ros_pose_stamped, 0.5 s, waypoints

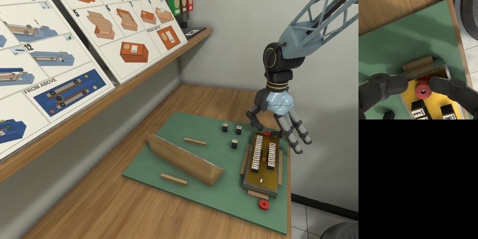R 657 -34 53, 0 0 -100, -90 43 0, 28, tips 0 -26 158, 30 125 157, 0 25 160, -30 121 160. Camera 695 590 511, 37 -74 -56, -91 -40 -8
pose: {position: {x: 0.6567, y: -0.0344, z: 0.0532}, orientation: {x: 0.535, y: -0.845, z: 0.002, w: 0.001}}
gripper: {position: 0.0279}
thumb: {thumb_x: 0.0000, thumb_y: -0.0262, thumb_z: 0.1578}
index: {index_x: 0.0303, index_y: 0.1246, index_z: 0.1571}
middle: {middle_x: 0.0000, middle_y: 0.0251, middle_z: 0.1603}
ring: {ring_x: -0.0303, ring_y: 0.1214, ring_z: 0.1600}

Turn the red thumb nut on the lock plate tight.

pose: {position: {x: 0.6717, y: -0.0144, z: 0.0533}, orientation: {x: 0.534, y: -0.845, z: 0.000, w: 0.001}}
gripper: {position: 0.0163}
thumb: {thumb_x: 0.0000, thumb_y: -0.0260, thumb_z: 0.1578}
index: {index_x: 0.0303, index_y: 0.1240, index_z: 0.1576}
middle: {middle_x: 0.0000, middle_y: 0.0216, middle_z: 0.1597}
ring: {ring_x: -0.0303, ring_y: 0.1251, ring_z: 0.1564}
